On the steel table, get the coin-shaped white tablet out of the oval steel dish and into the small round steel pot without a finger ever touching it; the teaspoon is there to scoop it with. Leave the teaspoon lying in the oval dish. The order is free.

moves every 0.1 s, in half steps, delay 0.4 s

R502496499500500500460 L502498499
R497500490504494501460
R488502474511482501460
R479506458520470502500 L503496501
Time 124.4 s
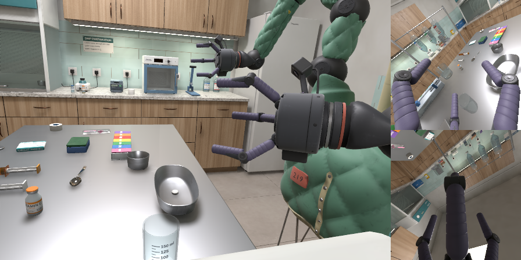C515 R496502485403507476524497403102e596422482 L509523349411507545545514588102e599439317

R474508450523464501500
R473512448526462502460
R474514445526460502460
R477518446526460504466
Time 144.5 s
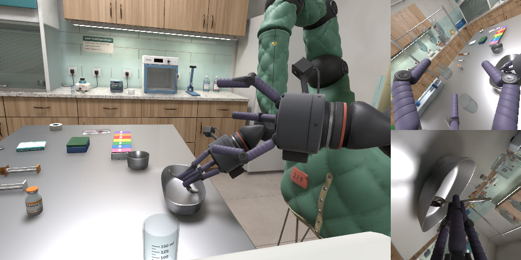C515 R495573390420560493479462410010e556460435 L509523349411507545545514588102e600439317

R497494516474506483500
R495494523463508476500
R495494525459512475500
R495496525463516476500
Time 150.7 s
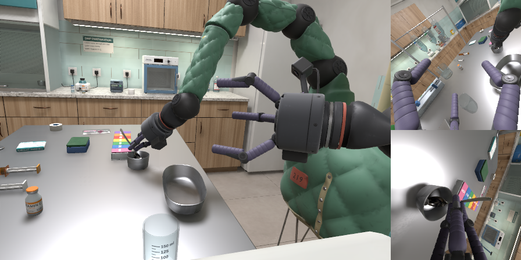C515 R452572438431563536429432483011e531461452 L509523349411507545545514588102e600439317

R492472507493500485500
R493474504491500486500
hold
R501494502
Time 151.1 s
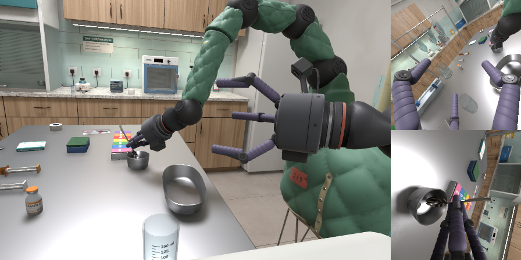C515 R450570439427556538434427481011e530464451 L509523349411507545545514588102e600439317

hold
hold
hold
R495466506495502489500
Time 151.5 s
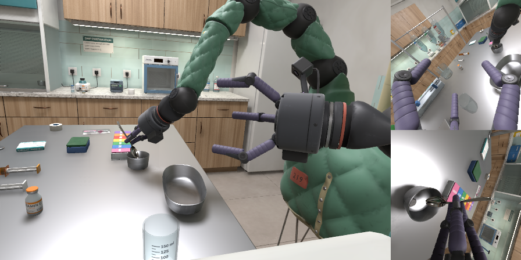C515 R449567439431563536429431483011e531459453 L509523349411507545545514588102e600439317

R494438506487504477500
R509434489479512473500
R538460467472520477500
R561488447469528482500
R571502438471534486500 L502498499
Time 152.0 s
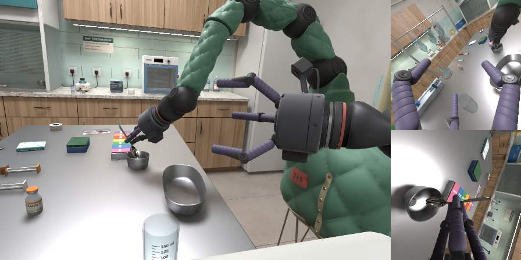C515 R448565440433565536427433485011e533455455 L509523349411507545545514588102e600439317

R576508434471536486500
R578510434471536486500
R578510436469536487500
R578512436469536487500
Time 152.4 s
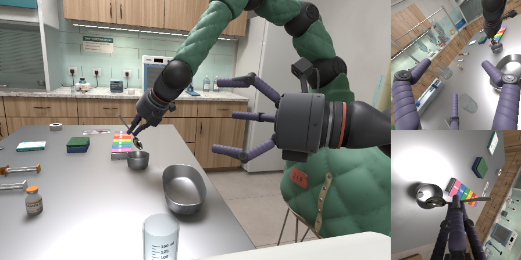C515 R452558436445577532419441501011e536449454 L509523349411507545545514588102e600439317

R578512436469536487500
R578510434469536487500
R578510434471536486500
R578512434471536486500e504488480
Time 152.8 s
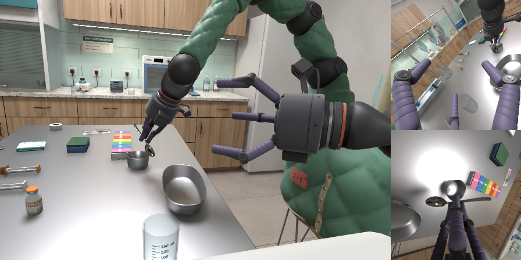C515 R465560424457586528418450527011e538446450 L509523349411507545545514588102e600439317

R578512434471536486500
R578514434469534487500
R573524437469532487500
R565538446469528489500
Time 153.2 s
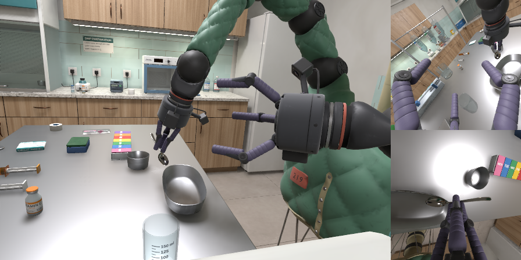C515 R478562413469593519423463552011e541444447 L509523349411507545545514588102e600439317

R544562465472518490500
R522578485475508493500
R508578498480502496500
R501564504485500498500
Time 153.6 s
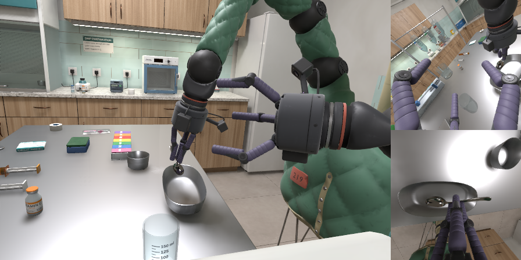C515 R492566400480598507434482573011e542443443 L509523349411507545545514588102e600439317

R501542504
R503522503
R503508501
hold
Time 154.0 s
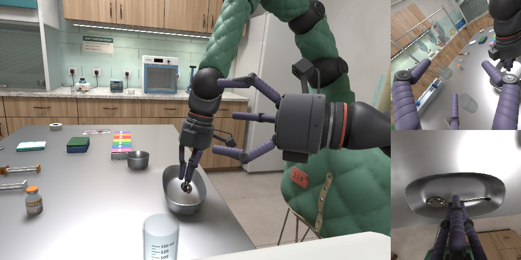C515 R495577397484599495438494578010e538448444 L509523349411507545545514588102e600439317

hold
hold
hold
hold
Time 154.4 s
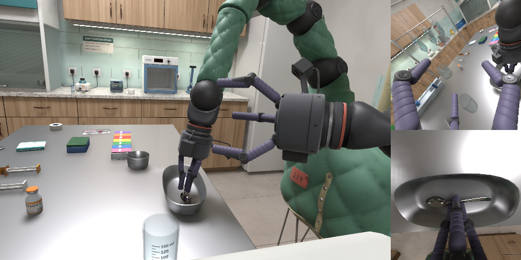C515 R495583397484598492438497579011e536452444 L509523349411507545545514588102e600439317

hold
R501498504
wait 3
R503498501500500500516
hold
hold
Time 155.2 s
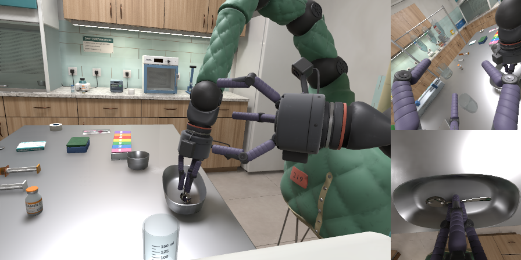C515 R495583397484598492438497579011e536452444 L509523349411507545545514588102e600439317

hold
hold
hold
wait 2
R503494501
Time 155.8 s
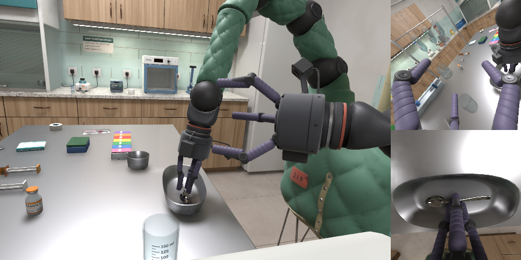C515 R495583397484598492438497579027e536452444 L509523349411507545545514588102e600439317

R505476503
R510452505
R516422510498500501500
R523402514497500503500
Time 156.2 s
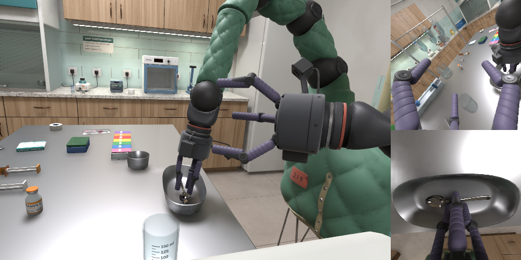C515 R495583397484598492438497579027e536452444 L509523349411507545545514588102e600439317

R536392520494500508500
R548390527492500515500
R560392530491500519500
R563396533490500522500
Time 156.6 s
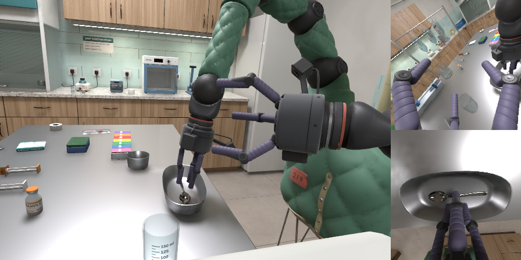C515 R496577398484598492438497579027e539447446 L509523349411507545545514588102e600439317

R558406530489500520500
R551418528491500518500
R542434520492500515500
R534448516495500512500
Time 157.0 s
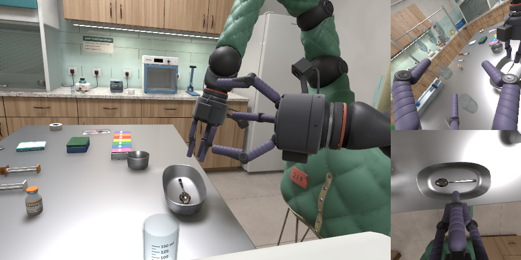C515 R505556402475596487439495579027e559431458 L509523349411507545545514588102e600439317

R522468510496500508500
hold
R503494503
hold
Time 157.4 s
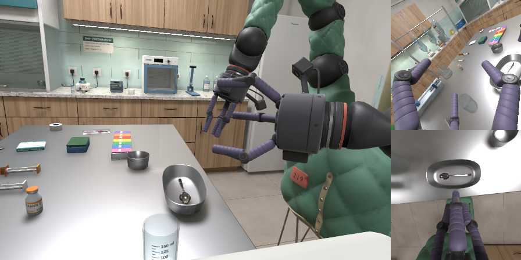C515 R512544406465592482439492579027e572426466 L509523349411507545545514588102e600439317

hold
hold
hold
hold
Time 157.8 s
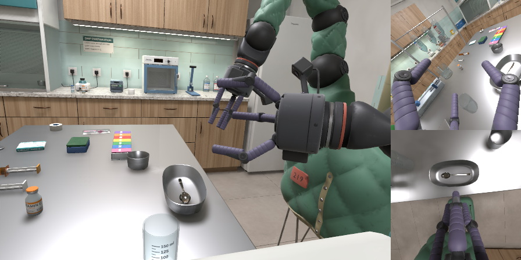C515 R515540407462591481440492579027e578425469 L509523349411507545545514588102e600439317

hold
hold
hold
hold
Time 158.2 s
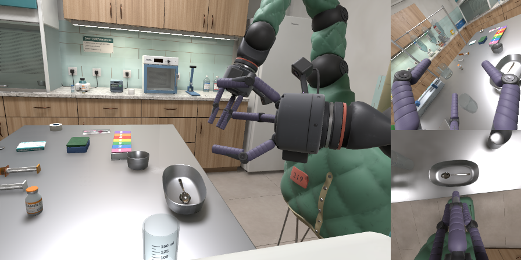C515 R515540407462591481440492579027e578425469 L509523349411507545545514588102e600439317

hold
hold
hold
hold
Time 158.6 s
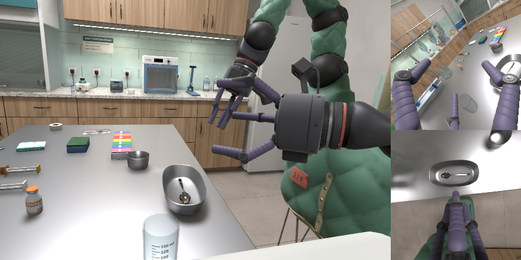C515 R515540407463591481440492579027e578425469 L509523349411507545545514588102e600439317

done
